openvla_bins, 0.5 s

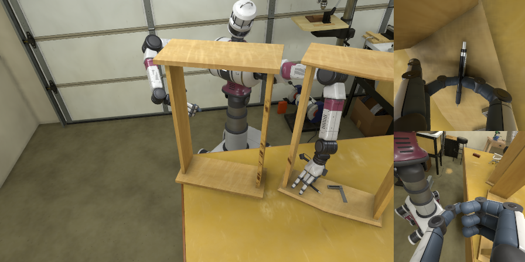R 9 -117 1536, 92 30 24, 10 42 -90, 0, tips 0 1 145, 23 11 108, 0 11 108, -23 11 108. L 549 263 1362, -12 83 55, 84 -20 49, 3, tips 0 13 129, 23 -82 145, 0 -8 130, -23 -77 145. Camera 1137, -7 -76 -64

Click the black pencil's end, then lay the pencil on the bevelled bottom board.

128 128 128 128 128 128 0 128 128 128 128 128 128 128 128 128 128 128 128 128 128 128 128 128 128 31 128 131 128 128 118 121 128 123 128 128 115 121
